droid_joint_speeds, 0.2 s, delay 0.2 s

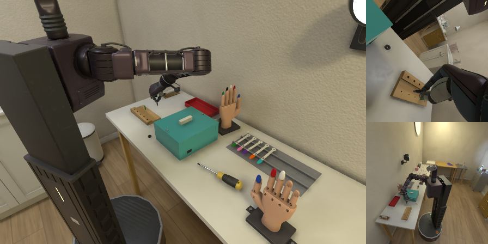R joints 83 51 -110 106 -56 45 68, 408 -90 130, 29 28 -91, -71 71 -1, 0, tips 12 31 105, 14 41 105, 6 36 55, -8 34 50, -17 34 45. Torso joints 731. Base. Camera -392 -681 644, 73 40 -56, 46 -89 -4

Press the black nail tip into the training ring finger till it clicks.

[0.31, 1.03, -0.10, 0.58, -0.36, -0.04, 0.60, 1.00, 0.000, 0.000, 0.000, 0.000, 0.000, 0.000, 0.000, 0.000, 0.000, 0.000, 0.000, 0.000, 0.000, 0.000, 0.000, 0.001, 0.000, 0.000, 0.00]
